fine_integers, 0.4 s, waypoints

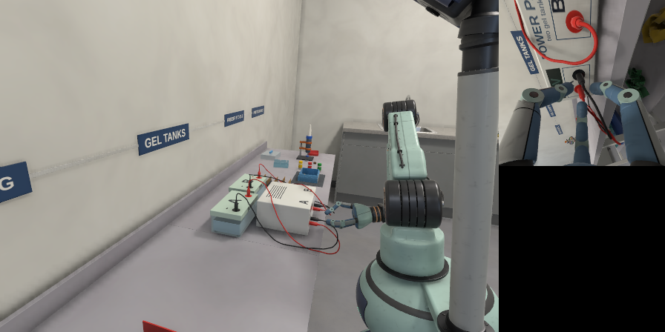R 150 -272 53, 96 15 -21, -26 53 -81, 29, tips 0 -23 147, 19 11 146, -19 11 147. Base. Camera 163 737 542, 28 -91 -29, -95 -31 3
14968,-27230,5316,-9776,15410,-5803,2918,0,-2288,14663,1940,1114,14625,-1941,1142,14667,0,0,0

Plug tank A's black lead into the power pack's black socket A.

9422,-28091,9645,-10500,16449,-5412,4960,0,-3292,14663,2844,1616,14625,-2845,1644,14668,15,4,4
